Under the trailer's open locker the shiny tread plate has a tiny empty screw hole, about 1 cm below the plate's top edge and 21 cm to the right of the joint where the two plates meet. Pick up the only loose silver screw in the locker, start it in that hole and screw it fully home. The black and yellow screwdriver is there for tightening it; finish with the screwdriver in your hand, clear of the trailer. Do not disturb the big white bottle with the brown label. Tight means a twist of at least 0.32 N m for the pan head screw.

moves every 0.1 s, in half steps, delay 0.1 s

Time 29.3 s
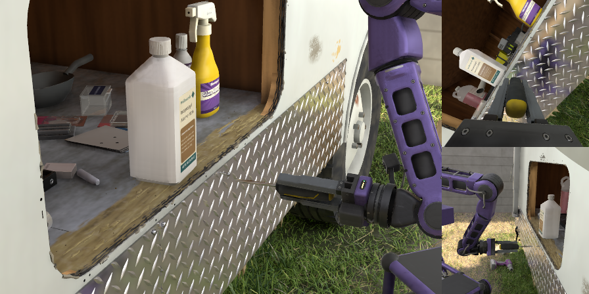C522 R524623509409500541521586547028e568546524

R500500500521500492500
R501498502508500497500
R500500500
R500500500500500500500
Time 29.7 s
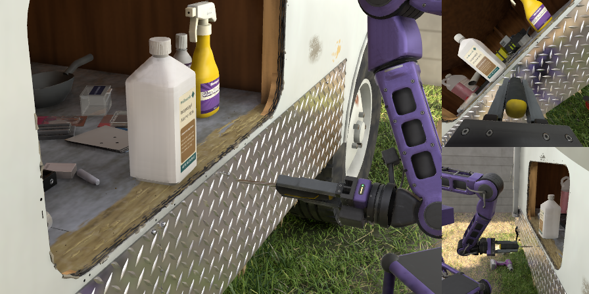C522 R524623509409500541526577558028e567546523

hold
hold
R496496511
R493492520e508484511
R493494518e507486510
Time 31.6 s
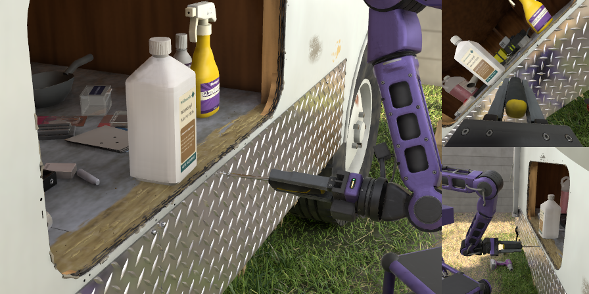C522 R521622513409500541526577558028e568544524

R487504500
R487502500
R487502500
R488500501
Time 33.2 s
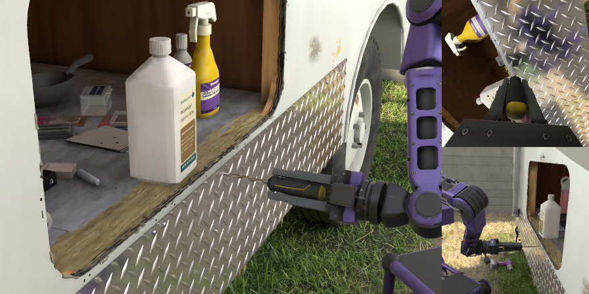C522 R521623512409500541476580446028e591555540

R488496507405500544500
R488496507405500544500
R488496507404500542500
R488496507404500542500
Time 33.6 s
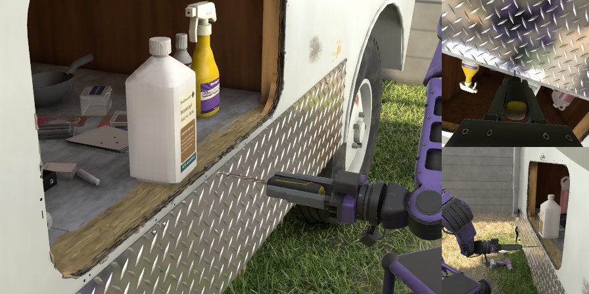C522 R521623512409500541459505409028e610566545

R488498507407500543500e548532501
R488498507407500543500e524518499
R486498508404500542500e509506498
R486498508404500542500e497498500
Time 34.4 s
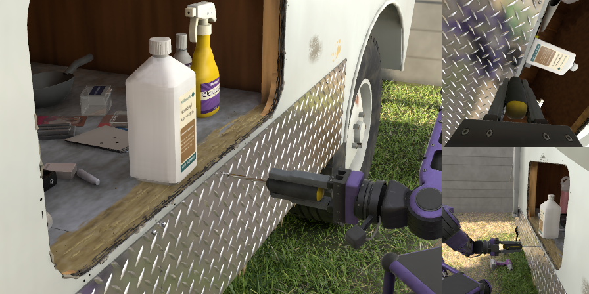C522 R521623512409500541494401486028e617571545

R486500508404500542500e497500500
R486500508404500542500e494498499
R486500508405500540500e490492500
R486500508405500540500e493494500
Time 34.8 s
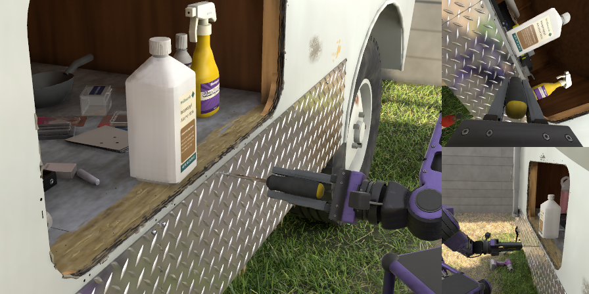C522 R521623512409499541525419553027e618572545

R485502506405500540500e500500500
R485502506404500542500e497500500
R485502506404498542500e496496501
R485500506406498541500e508502501
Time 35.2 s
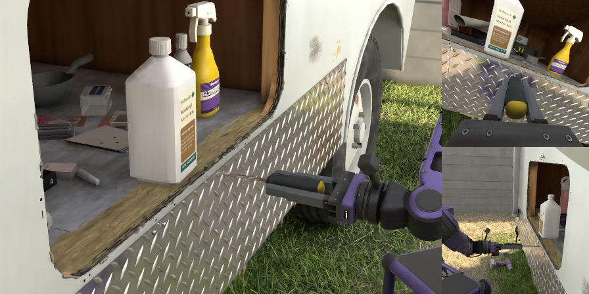C522 R521623512409499542542493591028e618572545

R484500505406498541500e533520497
R484498505407498540500e547532492
R484498505424498535500e542528493
R485496506442498526500
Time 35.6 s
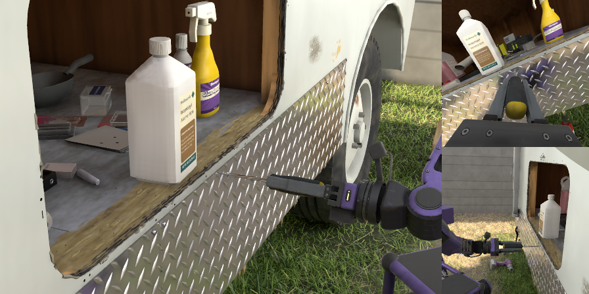C522 R521623512409500542534560572028e627578543

R485496506462498519500
R485496506477498513500
hold
R485496506497498502500
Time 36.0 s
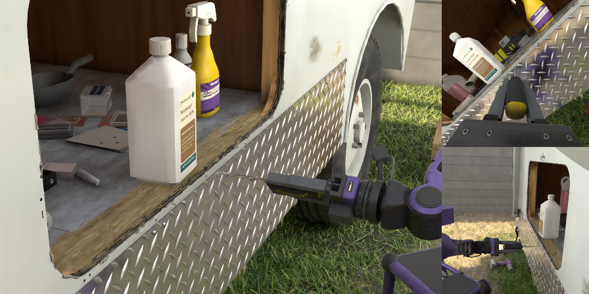C522 R521623512409501542528576559027e631581542

hold
hold
R497496500515498496500
R509496496533498487500
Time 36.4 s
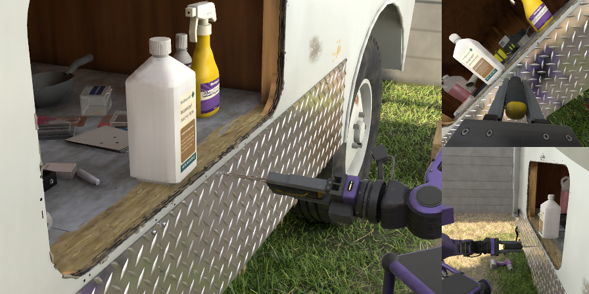C522 R521623512409501542528576559027e631581542

R512498493559500475500
R506500495582500463500e447464513
R502502499593500457500e436458511
R500500500594500459500
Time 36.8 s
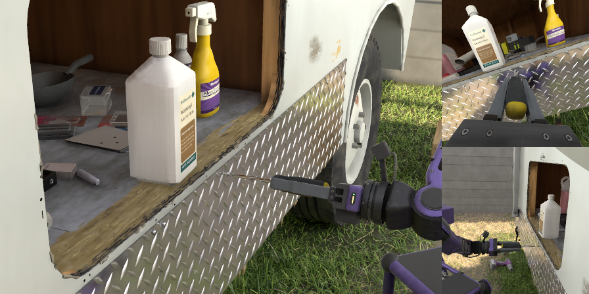C522 R522623511409500541539530587027e625575544

R500500500594500459500
R500500500595502456500e430458498
R500500500595502456500
R500500500596500458500
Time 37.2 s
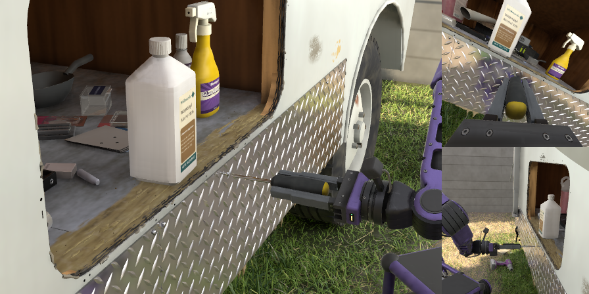C522 R522623511409500541536453581027e610566545

R500500500594500459500
R500500500593500457500e426462476
R500500500595502456500e442470479
R500500500596502458500e474490489
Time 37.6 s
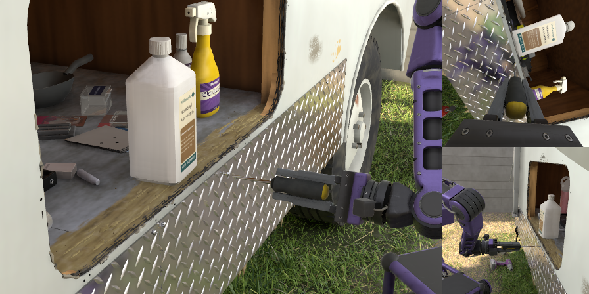C522 R522623511409500541512404527027e595557542

R500500500594500459500e499502498
R500500500593500457500e507504502
R500500500593500457500e496498498
R500500500595500456500e492496496
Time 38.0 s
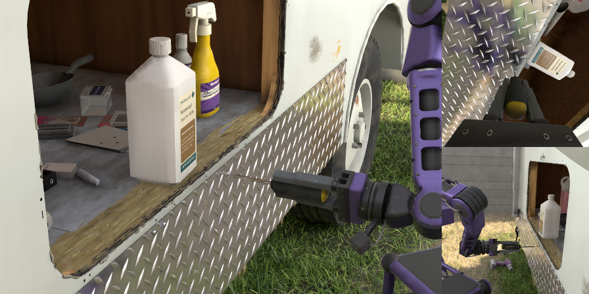C522 R522623511409500542480412457027e592556541

R500500500596500458500e500500500
R500500500594500459500e504502502
R500500500593500457500e497496500
R500500500595500456500e493494498
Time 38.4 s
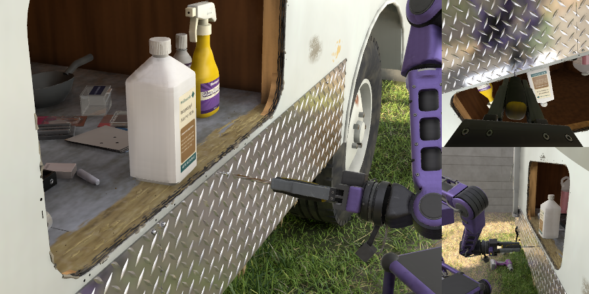C522 R522623511409500541459481411027e591555540

R500500497596500458500e497500500
R500498500596500458500e504502502
R500498500596500458500e503502500
R500500500594500459500e496498498
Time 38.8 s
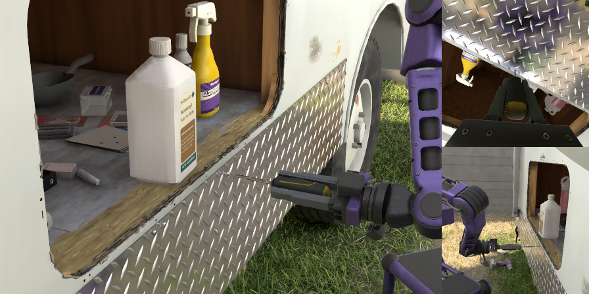C522 R522623511409500541466557425027e591555540

R500502500594500459500e496500498
R500500500596500458500e501500502
R500500500596500458500e504502502
R500498500596500458500e489492496
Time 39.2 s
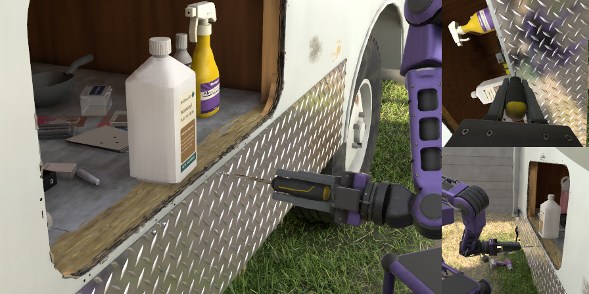C522 R522623511409500541489596475027e591555540

R500500500596500458500
R500500500591500458500
R500500500571502468500
R501500502549502478500e456484468
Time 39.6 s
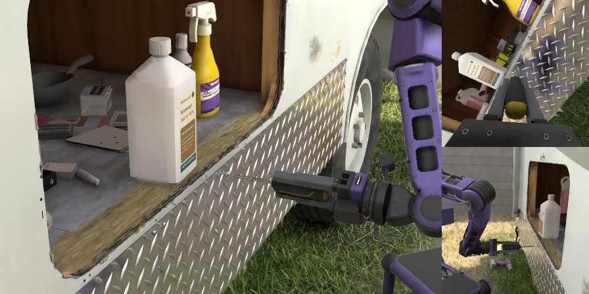C522 R522623511409500540519589542027e582551536

R500500500529502485500
R500500500515500494500
hold
hold
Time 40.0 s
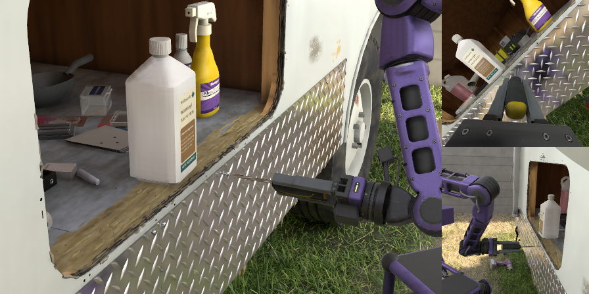C522 R522623511409500541526577559027e576548531

hold
R495500504
R490498507
R488498507
R491500504
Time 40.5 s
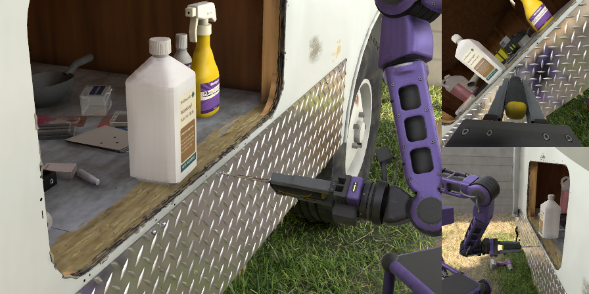C522 R521623512409499541526577559027e576548531

R490502503
R488500504
R488500504500500497500
hold
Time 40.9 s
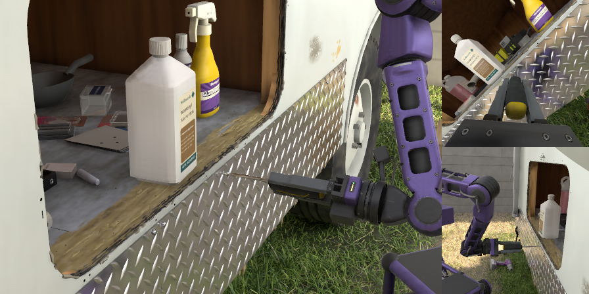C522 R521623512409499541526577558027e576548531

hold
R495500504
R502500499
hold
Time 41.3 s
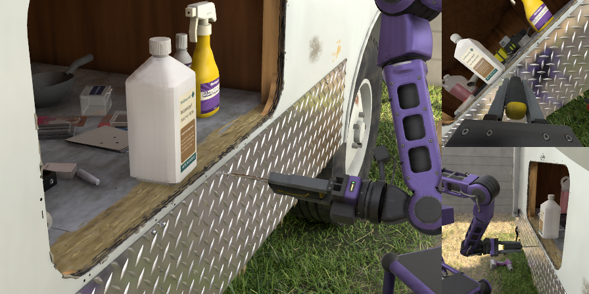C522 R521623512409500541526576559027e576548531

R500502497
R499502498
hold
R497500502
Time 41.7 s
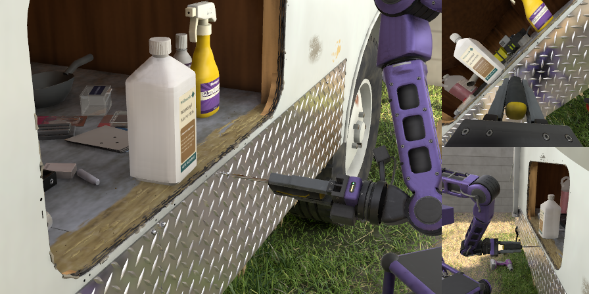C522 R521623512409500541527576559027e575548531

R492500503
R492500503
R492500503
R491500504
hold
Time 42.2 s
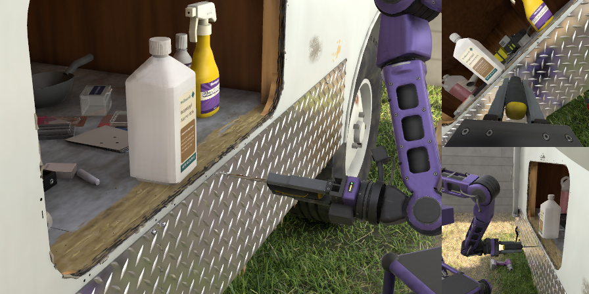C522 R520623512409500541526577559027e575548531

hold
R491498504485500506500
R490498503466500515500
R488498504442500526500
R489498506419500536500
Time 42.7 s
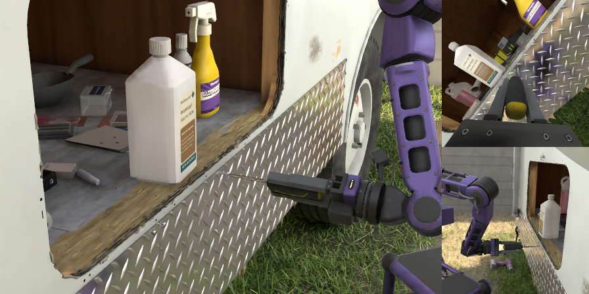C522 R520623512409500541520587544027e577549532

R489496506409500542500e573530543
R489496506404500542500
R490496507404500542500
R490498507405500544500
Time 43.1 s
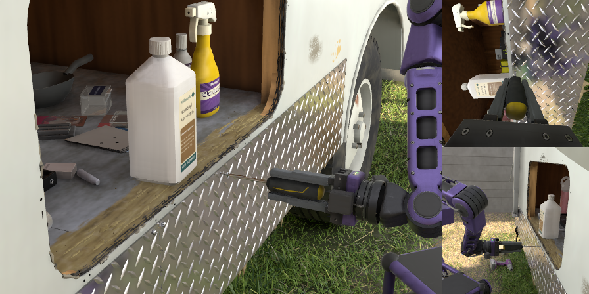C522 R520623512409500541487594469027e596557542

R489498506405502544500
R489498506406502541500
R490498507406500541500
R490498507404500542500e572542506
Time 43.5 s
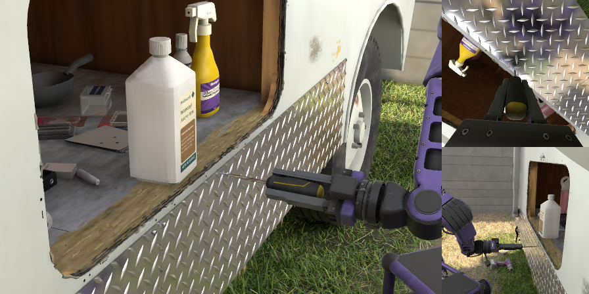C522 R520623512409500541465552422027e607565544

R490498507405500544500e551532501
R489498506405500544500e513508500
R489498506406500541500e500498500
R489498506406500541500e503500500
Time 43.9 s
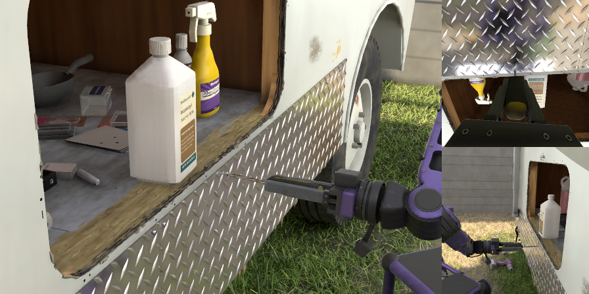C522 R520623512409500541460476412027e617571545

R489500506405498544500e498498501
R489500506405500544500e496498501
R489498506404500542500e491492502
R489498506404500542500e496496501
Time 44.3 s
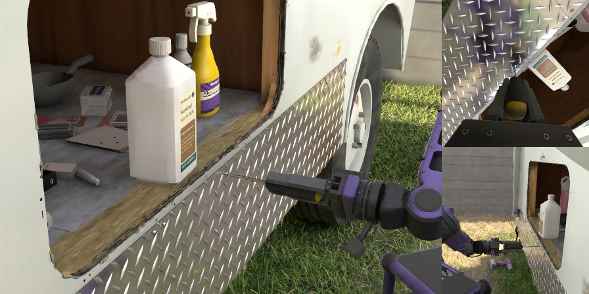C522 R520623512409500542482410460027e617571545

R489500506407498543500e503500500
R491500504407498543500e500500500
R491500504404500542500e497498500
R491500504404500542500e490494500
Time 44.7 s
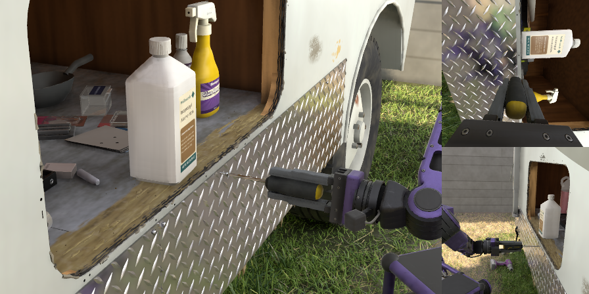C522 R520623512409500541514405529027e617571545

R491500504404498542500e496496501
R491500504406498541500e501498502
R491500504405498540500e497496500
R490502503404498542500e497498500
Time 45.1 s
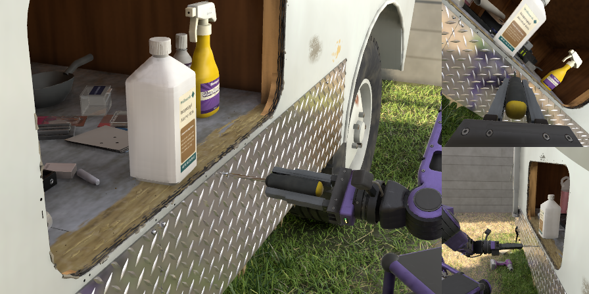C522 R520623512409499542535447577027e617571545

R490502503404498542500e502502499
R488500501404498542500e506502501
R488500501405496540500e524512499
R488500501407496540500e546528495
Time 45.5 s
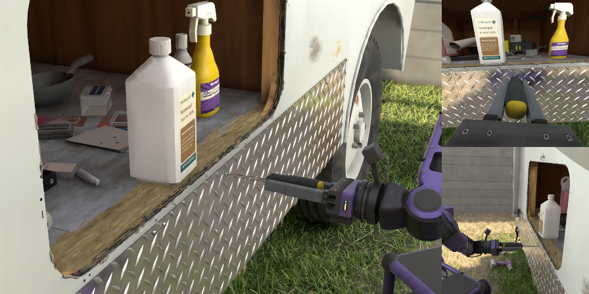C522 R520623512409500542540531586028e621574544

R490498503424496535500e544530492
R490498503442498526500e532522493
R490496503462498519500e518514494
R490496503477498513500
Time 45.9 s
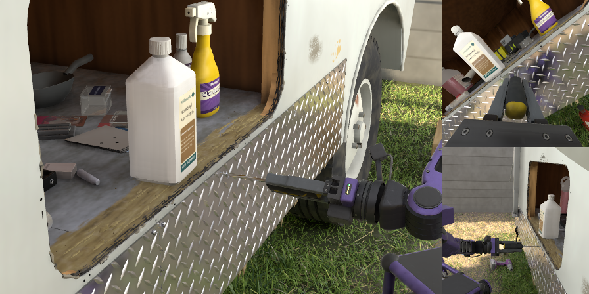C522 R520623512409501542530571564027e628579543

hold
R490496503497498502500
hold
hold
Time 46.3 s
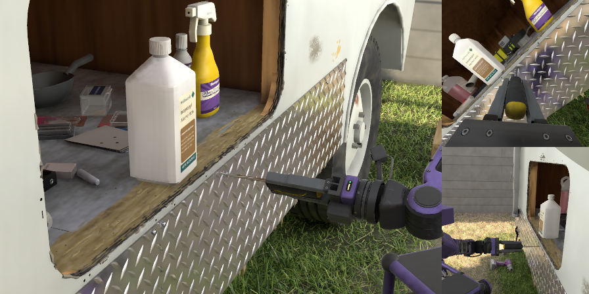C522 R520623512409501542528577558027e630580542

R499498498515498496500
R508498494533498487500
R509498496561498474500
R504500499582500463500
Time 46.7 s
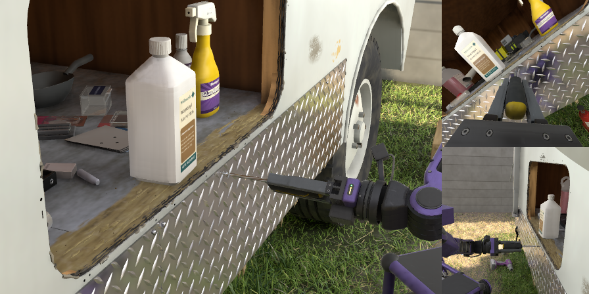C522 R521623511409500541532563571027e628579543

R500502500593500457500e437456510
R500500500595500456500
R501502502594500459500
R501502502594500459500e432460496
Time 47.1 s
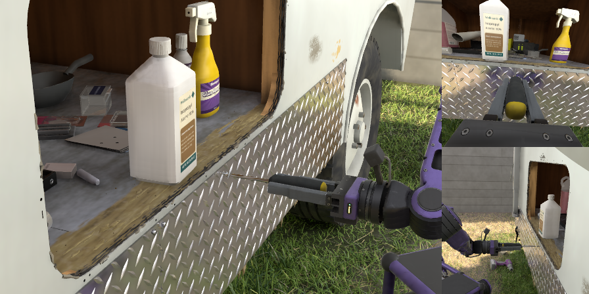C522 R521623511409500541540482590027e613568545

R500502500595502456500
R500500500595502456500
R501500502594500459500e428458482
R500500500594500459500
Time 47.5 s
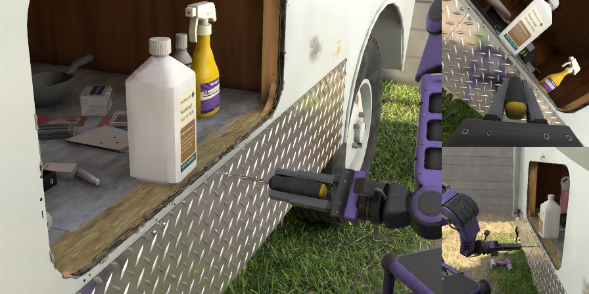C522 R522623512409500541526423558027e601561544

R500500500594502459500e443472478
R500500500595502456500e478488491
R500500500595500456500e500498500
R500500500593500457500e503502500
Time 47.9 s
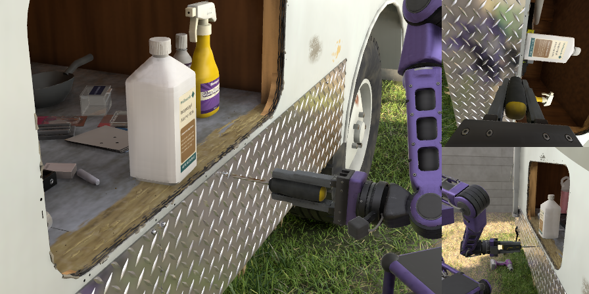C522 R521623512409500541496401491027e590555540

R498500501594500459500e495500496
R498500501596500458500e493496498
R500500500595500456500e499500498
R502500499593500457500e503502500
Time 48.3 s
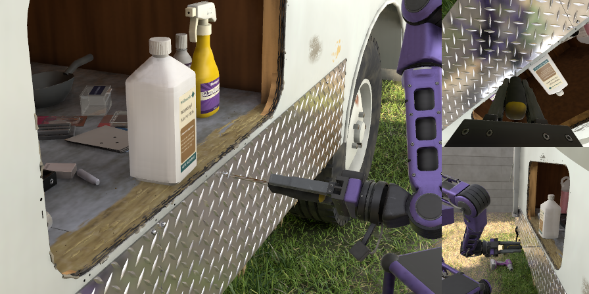C522 R521623512409500541465445424027e589554539

R500500500594500459500e496498498
R498500501596500458500e492496496
R500500500596500458500e497498500
R500500500596500458500e501500502
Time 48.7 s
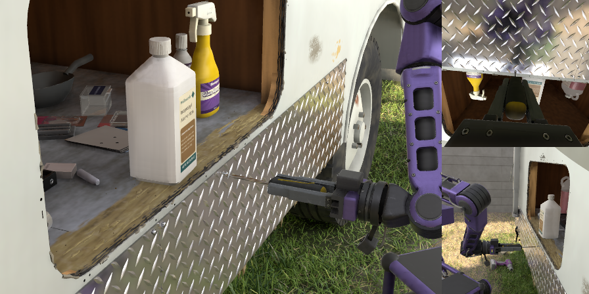C522 R521623512409500541459511409027e589554539

R500498500594500459500e501498502
R500498500594500459500e496496498
R500500500596500458500e496498498
R500500500596502458500e498498501
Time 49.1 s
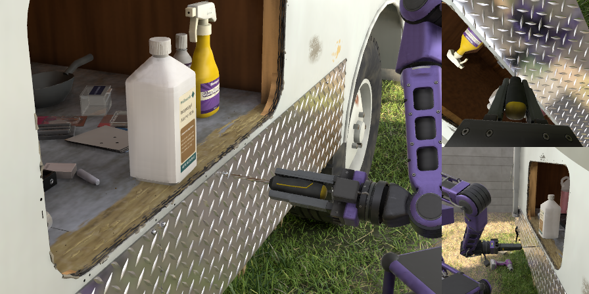C522 R521623512409500541478584451027e588554539

R500500500594502459500e501502502
R499500498593500457500e487494492
R500502500595500456500
R500500500591500458500e439470463
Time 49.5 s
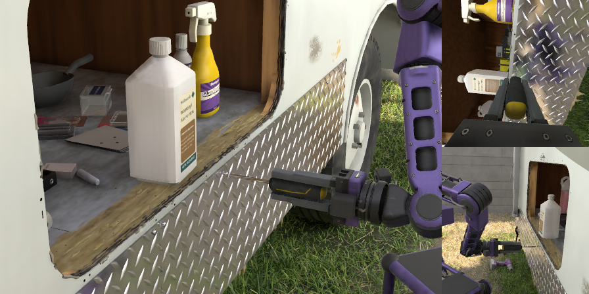C522 R521623512409500541509598519027e584551536

R498500501573500467500
R500500500550502477500e456480468
R500500500530502487500
R500500500514500495500
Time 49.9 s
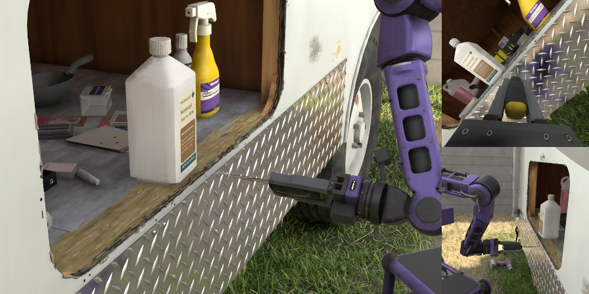C522 R521623512409500541526578557027e574547530

R501500502506500498500
hold
hold
R498498501
R494496502
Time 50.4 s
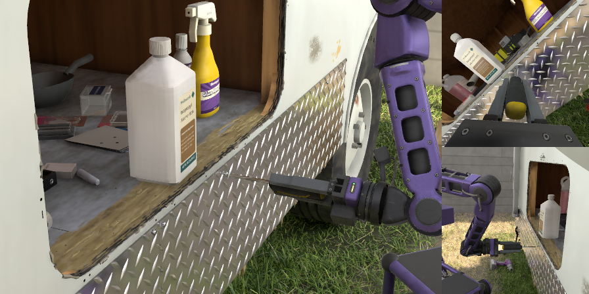C522 R521623512409500541527576559027e573547529

R492498503
R492500503
R492500503
R492500503
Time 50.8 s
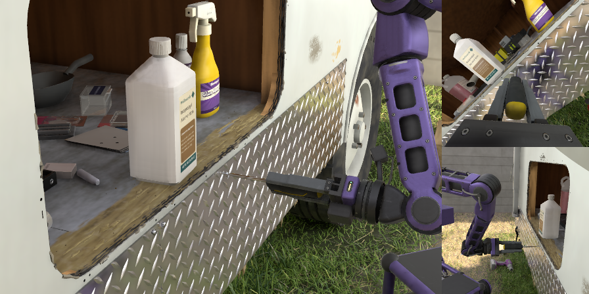C522 R520623512409500541526577559027e573547529

R491500504
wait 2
R491498504485500506500
R491500504467500513500
R490500503441500525500
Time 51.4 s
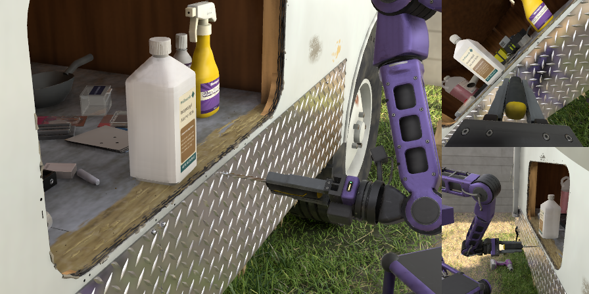C522 R520623512409500541524582552027e575547531

R490500503418500537500
R491500504407500543500
R489498506404500542500
R489498506406500541500e575534536
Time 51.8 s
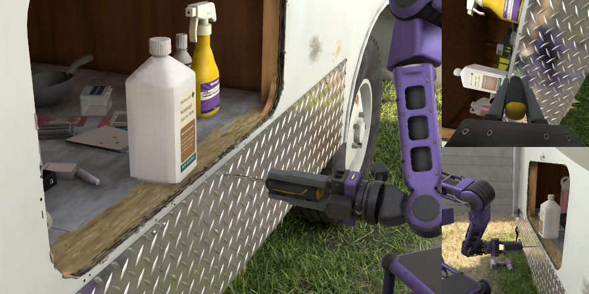C522 R520623512409499541501600504027e585552537

R489498506406500541500
R490500507404500542500
R489500506404500542500
R489500506404500542500
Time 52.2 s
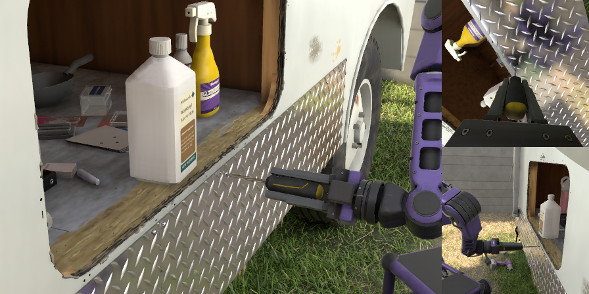C522 R520623512409500541472574439027e601561543

R489498506404498542500
R489498506406498541500
R488498504406498541500e536522501
R490498503404500542500e506504501
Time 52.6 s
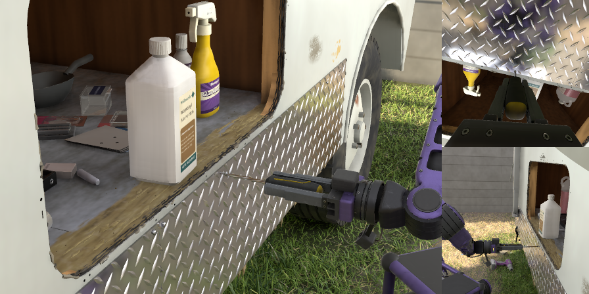C522 R520623512409500541459496409027e617571545

R490498503404500542500e496496501
R490500503405498544500e490492500
R490500503405498544500e496496501
R490498503405498544500e504500502
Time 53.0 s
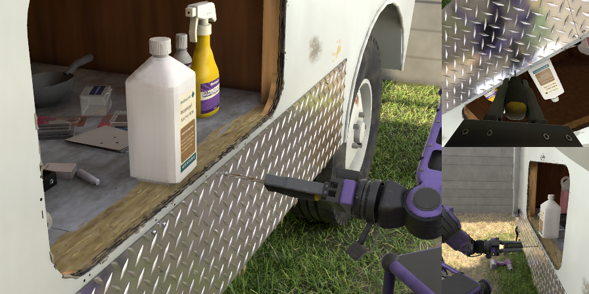C522 R520623512409500542472427438027e616571545

R491498504405498544500e501498502
R491498504405500544500e497498500
R491498504404500542500e493494500
R491500504404498542500e496496501
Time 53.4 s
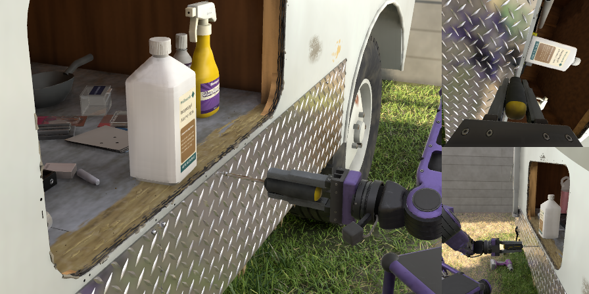C522 R520623512409500542502400503027e616571545

R491500504407498543500e499502498
R491500504406500541500e500500500
R490500503403500541500e498498501
R490502503404498542500e493494500
